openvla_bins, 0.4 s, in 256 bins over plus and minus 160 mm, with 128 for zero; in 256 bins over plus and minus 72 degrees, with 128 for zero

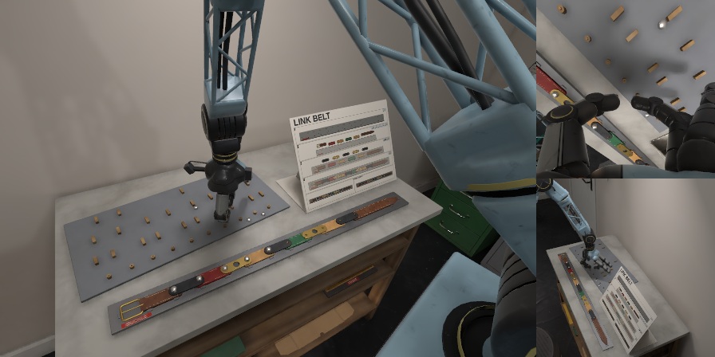R -112 87 811, -5 77 64, 11 -63 77, 16, tips 0 -21 158, 30 125 157, 0 19 160, -30 125 157. Camera 633, 6 -80 -59

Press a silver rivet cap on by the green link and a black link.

79 112 159 125 165 156 27 128 128 128 128 128 128 128 128 128 128 128 128
